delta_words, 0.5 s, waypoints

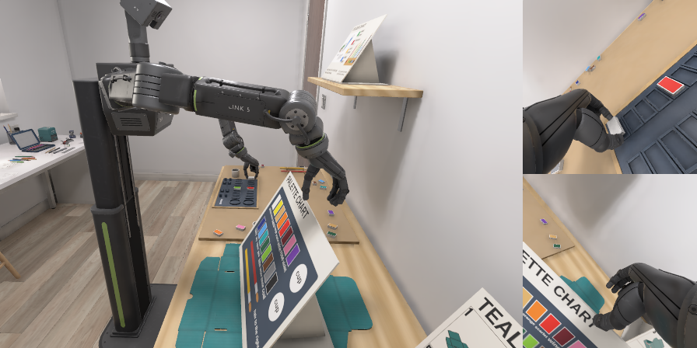R 135 273 583, -16 99 1, 97 15 20, 47, tips 13 9 104, 18 69 105, 3 69 105, -11 69 102, -23 71 91. L -33 523 1327, 0 100 0, -100 0 2, 15, tips 13 -19 105, 12 -56 106, 6 -37 53, -8 -35 47, -18 -35 43. Base. Camera 563, 1 36 93, 100 -3 0

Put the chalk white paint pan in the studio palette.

R right 0 close 1t500500500i500500500m500500500r500501500l500500500 L right 2 down 9 close 15t501485497i502514496m500500500r500500500l500500500 B500500500
